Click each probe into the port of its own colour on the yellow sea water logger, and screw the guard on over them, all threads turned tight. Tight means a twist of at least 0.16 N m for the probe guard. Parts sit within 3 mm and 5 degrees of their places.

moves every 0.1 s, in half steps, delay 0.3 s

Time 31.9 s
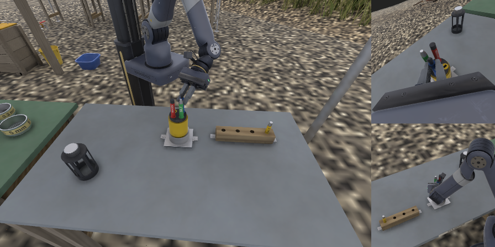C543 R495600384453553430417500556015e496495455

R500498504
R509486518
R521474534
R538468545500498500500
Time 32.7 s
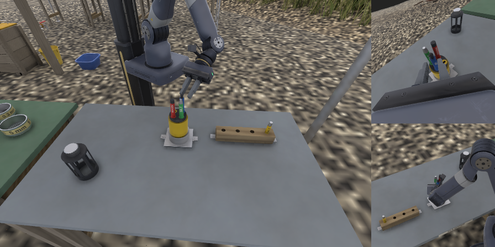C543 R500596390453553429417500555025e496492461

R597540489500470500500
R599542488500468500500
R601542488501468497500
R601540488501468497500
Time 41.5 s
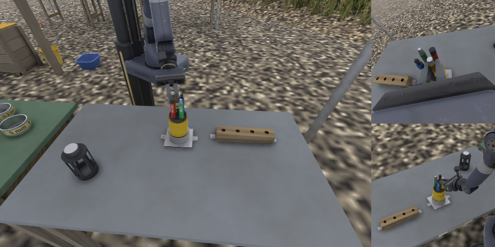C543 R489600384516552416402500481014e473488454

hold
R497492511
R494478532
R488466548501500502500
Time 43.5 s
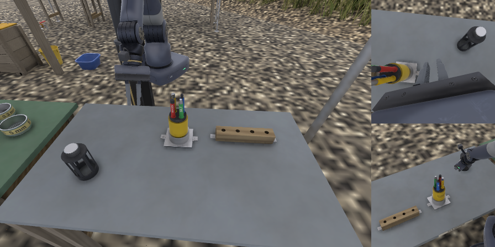C543 R453596373499585448406482472020e458484460

R416508442543474504500
R416506442539474502500
R419504442529476501500
R419504440519482500500
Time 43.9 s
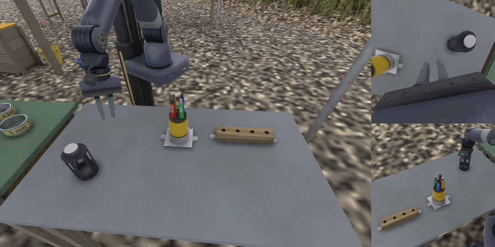C543 R434599359500598478414489450020e449496441

R430504445507490500500
R446502456497498502500
R465498470
R484496486
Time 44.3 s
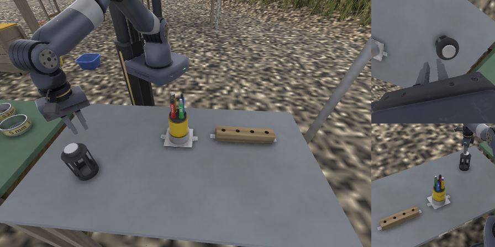C543 R416601346501600502424502435020e438518423

R496498498497500502500
hold
hold
hold
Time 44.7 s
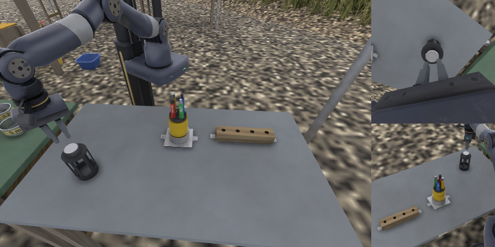C543 R408601339501600501425501434020e434528418

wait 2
R503498501
hold
R504498502
hold
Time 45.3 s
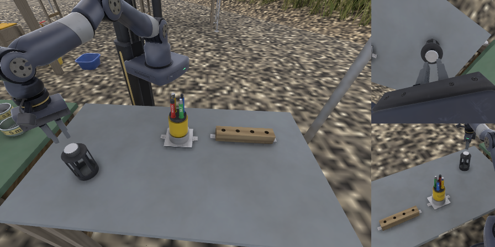C543 R408601339500600500425500434020e434527418

hold
R501508502500500500540
R502518503500500500540
R502524503500500500540
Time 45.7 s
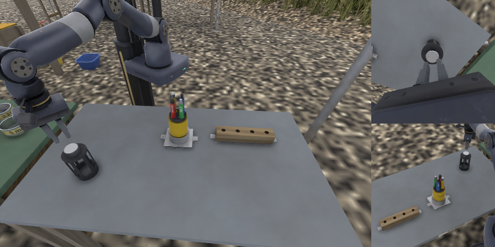C543 R408601339500600500425500434020e434527418

R504522502500500500533
R504522502
R504522502
R502528503
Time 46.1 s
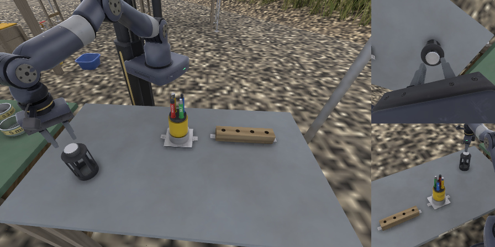C543 R408605339500600500425500434044e434528418

R501532502
R501532502
R501530502
R501518502
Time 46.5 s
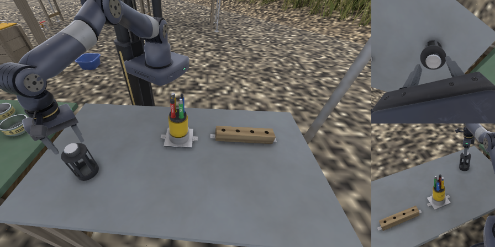C543 R409611340500600500425500434064e434529417

hold
hold
R501498502500500500460
R501498502500500500460
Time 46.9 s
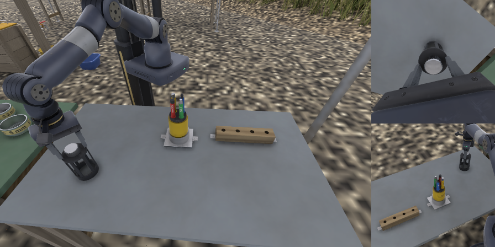C543 R409617339500600500425500434064e434532416

R501498502500500500460
R501498502500500500460
R501498502500500500460
R501498502500500500490
R502494503500500500490
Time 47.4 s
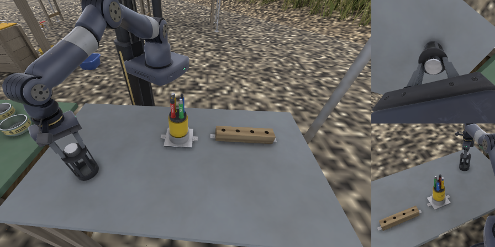C543 R409617339500600500425500434045e434532416

R502472503500500500490
R505446504498496501500
R521422511498482501500
R540410522500466500500
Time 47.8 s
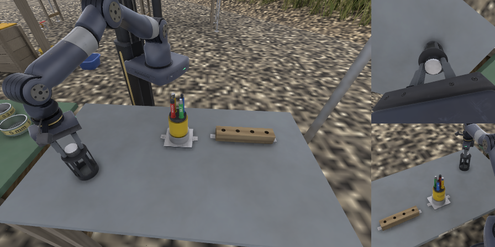C543 R409617340500600501425500434041e434532416

R553420528500454500500
R559440529500448500500
R559450529500444500500
R559450529500442500500
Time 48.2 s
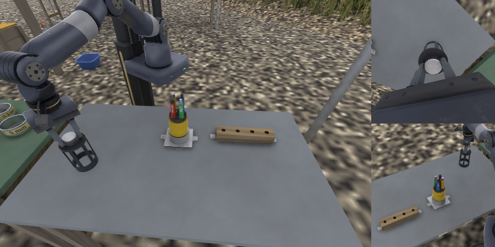C543 R413602342500600500435500424041e437522420

R556452529500444500500
R556454529500444500500
R557452530500442500500
R557452530500442500500
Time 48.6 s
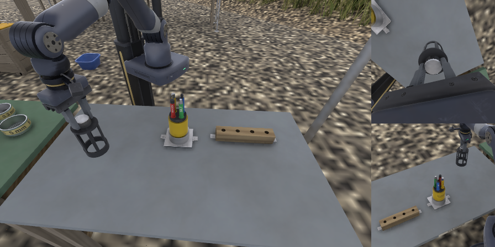C543 R426591348500600500471500404041e444509428

R557454530500444500500
R559454529500444500500
R559452529501442502500
R557452530503442501500
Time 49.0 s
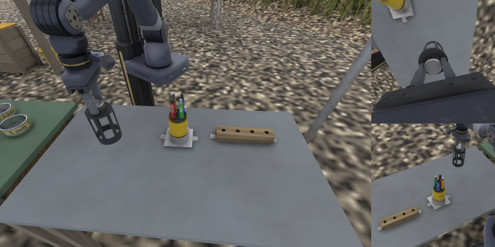C543 R438581354500600500513500401041e450501435

R556452529502444499500
R556452529499444498500
R556454529500444500500
R557456530500444500500
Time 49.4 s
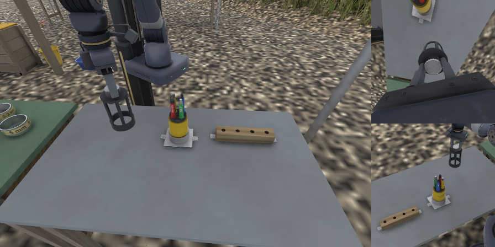C543 R450572360500600500554501416041e456494442

R559458529500444500500
R561462533500444500500
R565468535500442500500
R569476535500444500500
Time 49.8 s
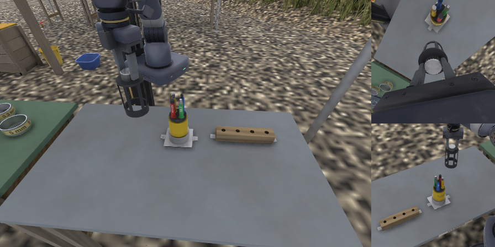C543 R462562366500600500584500445041e461489449

R579486540500450500500
R586496543500458500500
R570504536500474500500
R549508526501490497500
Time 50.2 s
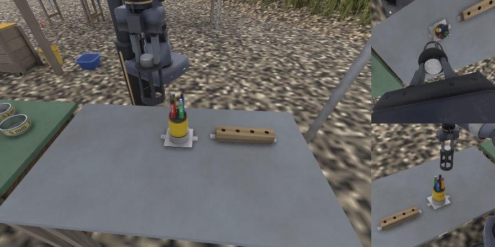C543 R476556373500600500599500485041e465486456

R525506513501498497500
R508500505
hold
hold
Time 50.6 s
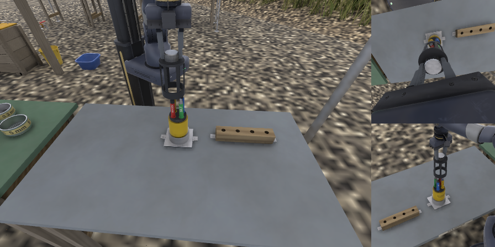C543 R492557381500600500600500507041e469484461

hold
hold
R497498502
hold
R498496501
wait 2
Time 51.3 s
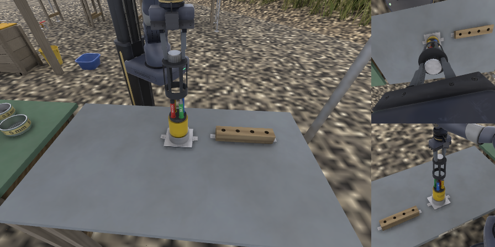C543 R492557381500600500600500507041e470484461

R500512504
R501528509
R503540508
R500546504
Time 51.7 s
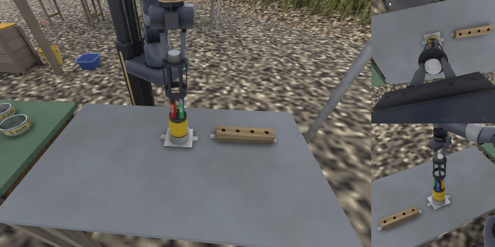C543 R492557381500600500600500506041e470484461

R498546501
R498538501
R500520500
hold
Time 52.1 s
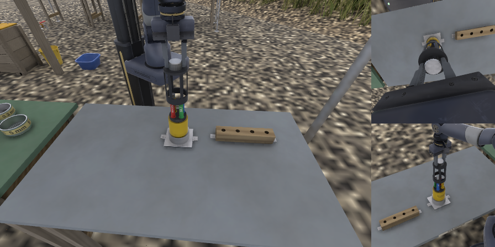C543 R493565382500600500600500506041e470484461

R499496503
hold
R498500501
R500514500
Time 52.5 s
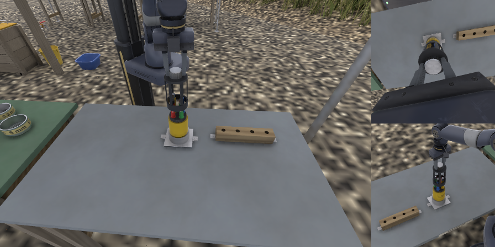C543 R493571382500600500600500506041e470485459

R498530501
R499536503
R498536501
R500532500
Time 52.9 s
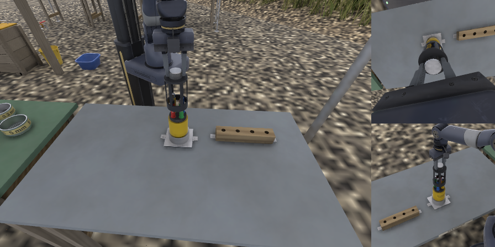C543 R493572382500600500600500506041e471485459

R500526500
R499520503
R499516503
hold
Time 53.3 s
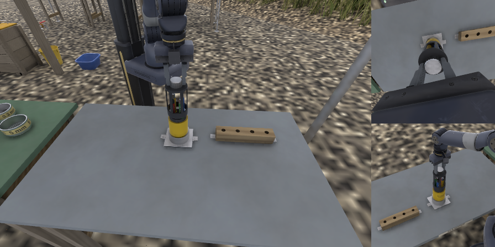C543 R493580382500600500600500506041e471487456

hold
R499508503500546500500
R499506503500592500500
R499506503500612500500
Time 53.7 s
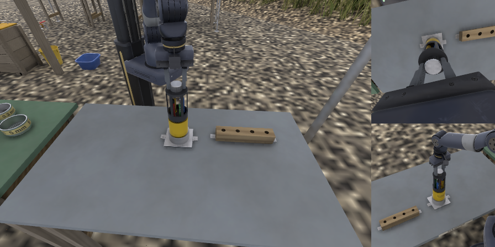C543 R493583382500600500600500506041e472487455

R499506503500614500500
R498506504502612499500
R498506504502612499500
R498506504499612498500
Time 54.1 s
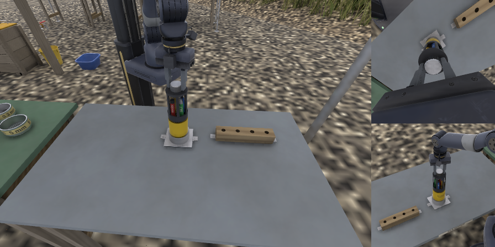C543 R493583382500600500589500454041e472487455

R498506504499612498500
R498506504499614498500
R498506504499614498500
R498504504499612498500
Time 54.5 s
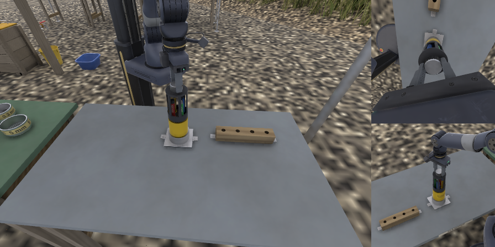C543 R493583382499600500526500403041e472487455

R499504506499614498500
R499504506499612498500
R499504506499614498500
R499504506500614500500
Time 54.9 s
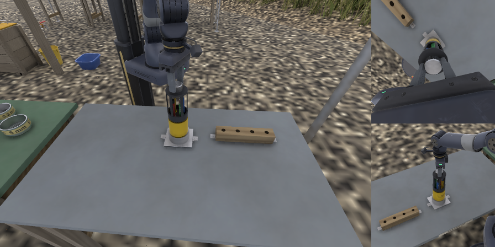C543 R493583382500600500445500416041e472488455

R499504506500614500500
R499504506500614500500
R499504506499612498500
R499502506499612498500
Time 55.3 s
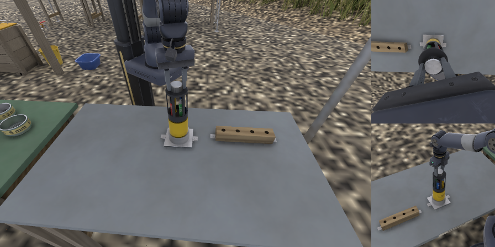C543 R493583382500600500401500484041e472487455

R499502506499612498500
R499502506499612498500
R500502504499614498500
R500502504499614498500
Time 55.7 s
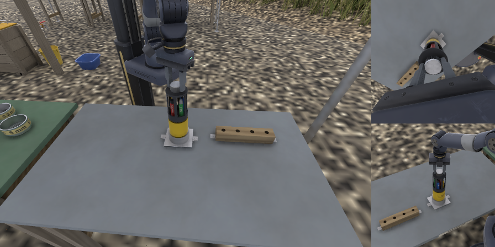C543 R493583382499600500422499563041e472487455

R500502504499614498500
R500502504497614499500
R500502504497614499500
R499500503497614499500
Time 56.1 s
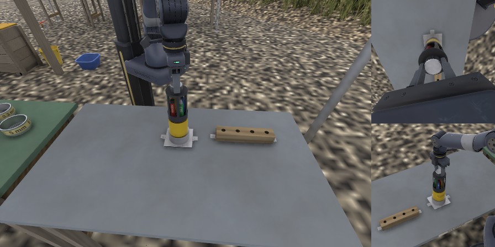C543 R492584382499600501495499600041e472488454

R499500503497604499500
R499500503497566499500
hold
hold
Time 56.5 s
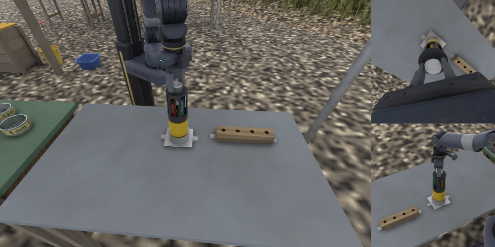C543 R493584382500600501571499570041e472488454

hold
R499502503498500501510
R499502503498500501508
hold
